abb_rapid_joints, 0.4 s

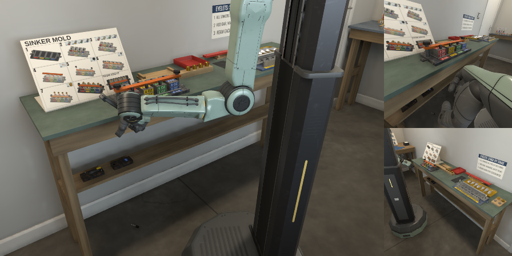R joints -8 -3 101 -48 -101 134, 482 -128 841, 43 -29 -86, -55 -84 0, 17, tips 23 31 129, 23 81 130, 8 53 90, -13 48 80. Torso joints 710. Base. Camera 336 900 1420, -9 -87 -49, -99 11 -1
MoveAbsJ [-7.9,-3.0,101.2,-47.7,-100.5,133.6], vmax, fine, tool0;
g_MoveTo 16.6;
Set_thumb [22.6,31.2,128.5];
Set_index [23.0,81.2,130.3];
Set_middle [7.6,52.6,90.0];
Set_ring [-13.3,48.4,79.9];
Set_torso [709.8];
Set_base [0.0,0.0,0.0];

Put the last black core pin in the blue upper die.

MoveAbsJ [-7.9,-2.9,101.9,-47.7,-101.0,133.0], vmax, fine, tool0;
g_MoveTo 16.8;
Set_thumb [22.5,30.8,128.1];
Set_index [23.0,80.4,130.0];
Set_middle [7.5,52.6,90.1];
Set_ring [-13.3,48.4,80.0];
Set_torso [666.8];
Set_base [0.1,0.0,0.0];
